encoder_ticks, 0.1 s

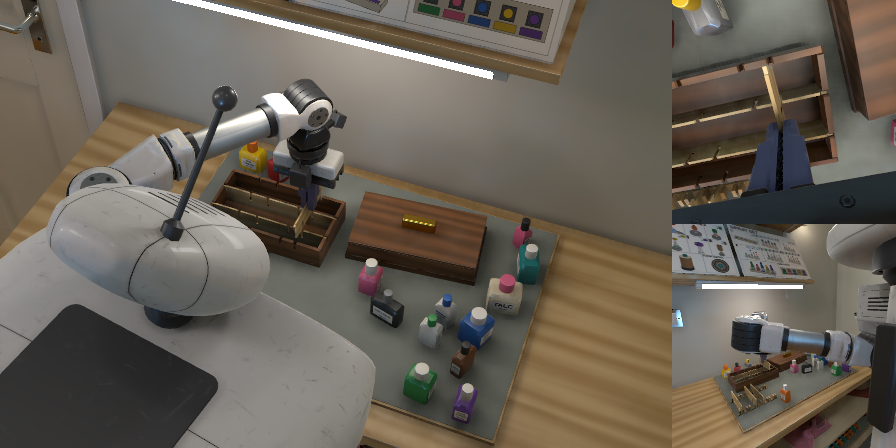R joints -71 101 89 99 79 89 -37, 721 185 97, 0 0 -100, 15 -99 0, 2. Torso joints 620. Base. Camera -230 -414 1303, 58 33 -75, 51 -86 1
1237,3196,3061,3176,2946,3061,1632,2,620,0,0,2048

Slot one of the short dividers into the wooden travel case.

1237,3192,3065,3177,2950,3057,1631,0,620,0,0,2048
